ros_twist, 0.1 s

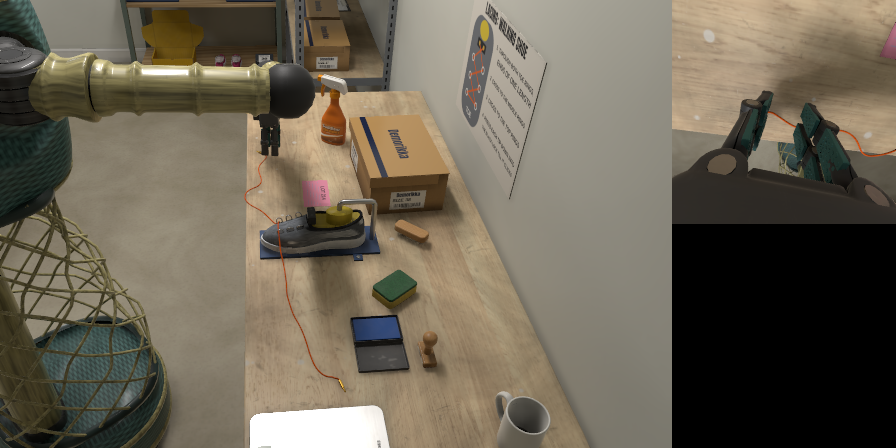R 728 -125 56, -1 1 -100, -68 -73 0, 40. Base. Camera -181 -1414 1032, 53 57 -63, 75 -66 4

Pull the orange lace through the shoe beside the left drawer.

twist: {linear: {x: 0.000, y: 0.060, z: -0.010}, angular: {x: 0.09, y: 0.00, z: -0.44}}
gripper: {position: 0.030}
cmd_vel: {linear: {x: 0.000, y: 0.000}, angular: {z: 0.00}}
